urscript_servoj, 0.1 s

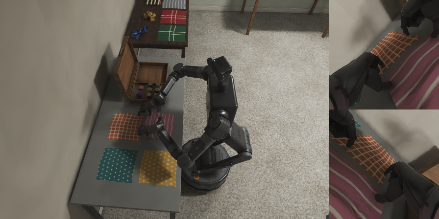R joints 67 34 -88 96 22 -55 71, 563 -84 825, 20 4 -98, 96 21 20, 48, tips 16 2 123, 15 87 125, 7 44 74, -10 40 66, -21 39 60. L joints 41 30 -53 99 20 -59 38, 550 94 823, 20 -6 -98, -93 30 -21, 33, tips 15 -12 124, 15 -77 125, 6 -43 75, -10 -40 66, -21 -39 60. Torso joints 293. Base. Camera 285 1045 2336, 6 -62 -78, -100 -7 -2
servoj([1.1774, 0.5856, -1.5430, 1.6774, 0.3810, -0.9668, 1.2311]) # right
rq_move(128) # right
set_thumb([0.016, 0.002, 0.123]) # right
set_index([0.015, 0.087, 0.125]) # right
set_middle([0.007, 0.044, 0.074]) # right
set_ring([-0.010, 0.040, 0.066]) # right
set_little([-0.021, 0.039, 0.060]) # right
servoj([0.7221, 0.5268, -0.9220, 1.7236, 0.3574, -1.0277, 0.6602]) # left
rq_move(166) # left
set_thumb([0.015, -0.012, 0.124]) # left
set_index([0.015, -0.077, 0.125]) # left
set_middle([0.006, -0.043, 0.075]) # left
set_ring([-0.010, -0.040, 0.066]) # left
set_little([-0.021, -0.039, 0.060]) # left
set_torso([0.293])
set_base([0.000, 0.000, 0.0000])

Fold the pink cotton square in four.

servoj([1.1932, 0.5968, -1.5335, 1.7077, 0.4000, -0.9907, 1.2227]) # right
rq_move(72) # right
set_thumb([0.015, -0.012, 0.123]) # right
set_index([0.015, 0.100, 0.126]) # right
servoj([0.7333, 0.5334, -0.9147, 1.7515, 0.3701, -1.0575, 0.6601]) # left
rq_move(105) # left
set_thumb([0.015, 0.003, 0.123]) # left
set_index([0.015, -0.094, 0.125]) # left
set_ring([-0.010, -0.040, 0.065]) # left
set_little([-0.022, -0.039, 0.060]) # left
set_base([0.000, 0.000, -0.0001])
